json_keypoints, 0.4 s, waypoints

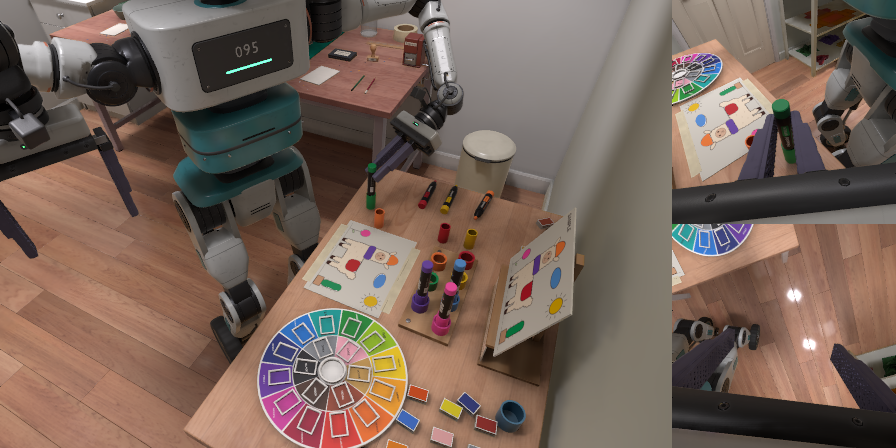R 336 -381 337, 0 0 -100, 0 -100 0, 128. L 281 223 116, -5 -86 -50, -100 5 0, 19. Base. Camera 912 -332 759, -59 41 -70, 59 81 -2
{"right": {"points": [336.2, -380.8, 456.9, 336.2, -306.8, 336.8, 336.1, -454.8, 336.9]}, "left": {"points": [286.5, 326.9, 176.6, 261.3, 224.5, 116.1, 300.6, 222.4, 116.2]}, "base": [0.0, 0.0, 0.000]}

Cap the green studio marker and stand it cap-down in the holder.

{"right": {"points": [336.2, -381.3, 456.9, 336.3, -307.3, 336.9, 336.2, -455.3, 336.9]}, "left": {"points": [321.4, 319.9, 236.4, 314.9, 215.9, 176.1, 335.2, 216.5, 176.2]}, "base": [-0.7, 0.0, 0.000]}
